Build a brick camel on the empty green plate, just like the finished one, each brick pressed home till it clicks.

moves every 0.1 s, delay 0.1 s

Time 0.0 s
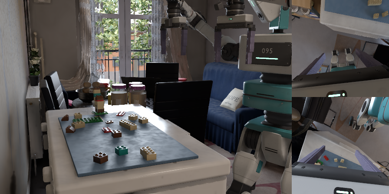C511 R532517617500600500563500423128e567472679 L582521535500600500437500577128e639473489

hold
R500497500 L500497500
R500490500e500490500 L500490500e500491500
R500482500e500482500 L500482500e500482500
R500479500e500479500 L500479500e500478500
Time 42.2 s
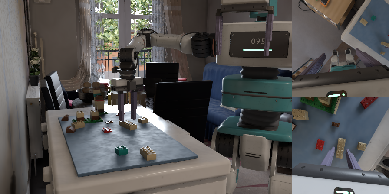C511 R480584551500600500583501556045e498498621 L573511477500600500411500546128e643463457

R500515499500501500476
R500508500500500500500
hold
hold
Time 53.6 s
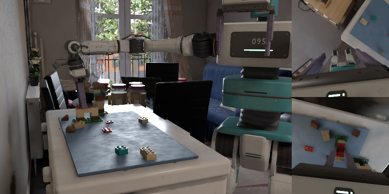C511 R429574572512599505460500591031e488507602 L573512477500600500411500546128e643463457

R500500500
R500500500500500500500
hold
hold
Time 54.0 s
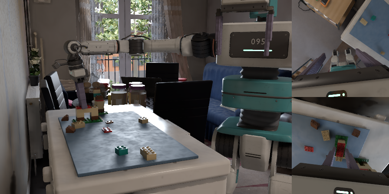C511 R429574572513599505460500591046e488507603 L573511477500600500411500546128e643463458

R500500500
R500498500
R500487497
R499478491499503502500
R496486470497511508500
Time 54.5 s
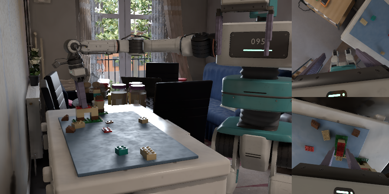C511 R429570571512599505460500592046e487506602 L573511477500600500411500546128e643463458

R493498449496518513493
R492504439496521515500
R491507439497521516500
R492514447498518514500
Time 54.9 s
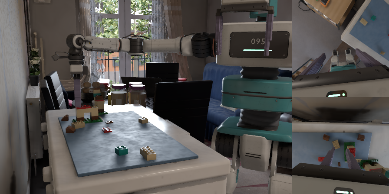C511 R426569549493600499486500599042e486508598 L573511477500600500411500546128e643463458

R494522458499514511500e494506480
R496526475499508507500e497505487
R498524490
R500516499
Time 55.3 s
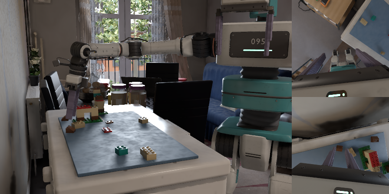C511 R424578534479598501503500600039e485511592 L573511476500600500411500546128e643463457

hold
hold
hold
R501503500
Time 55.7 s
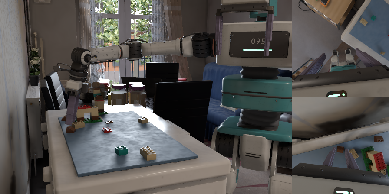C511 R424581534479598500503500600039e485511592 L573511477500600500411500546128e643463457

R501507500500499500500
R501511500
R500514500
R500515500
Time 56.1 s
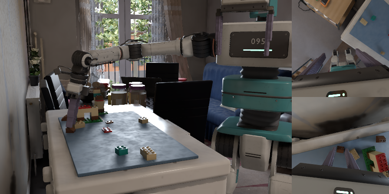C511 R424585534479598500502500600039e485512592 L573511477500600500411500546128e643463457

R500513500500500500483
R500508501
hold
hold
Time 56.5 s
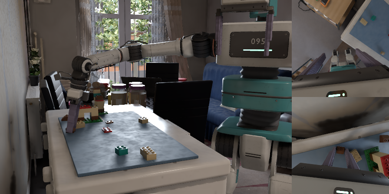C511 R424589534479598500502500600039e485513592 L573511477500600500411500546128e643463457

R500500500
hold
R500498500
R500488500
R500476502
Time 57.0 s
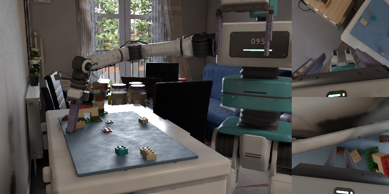C511 R424588534479598500502500600030e485512592 L573511477500600500411500546128e643463457

R502464510500497500500
R504458519500494500500
R507465533500489499500
R510478545500485499500
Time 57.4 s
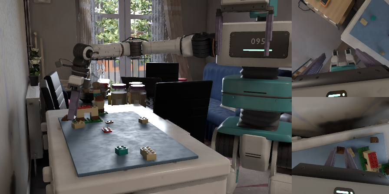C511 R425572540479598499495500600030e487506602 L573511477500600500411500546128e643463457

R511487552500483500500
R512489552500483499500e526480544
R511490549500484499500e526485537
R509493543500486499500e524489530
